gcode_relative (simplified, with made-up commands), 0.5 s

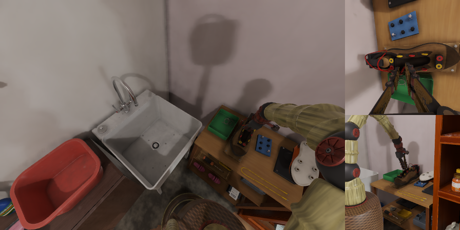R 660 108 146, 34 0 -94, -94 0 -34, 17. Base. Head 39 54. Camera 35 239 841, 46 37 -81, 62 -78 0

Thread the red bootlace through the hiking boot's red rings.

G91 G1 X3.1 Y0.5 Z-11.8
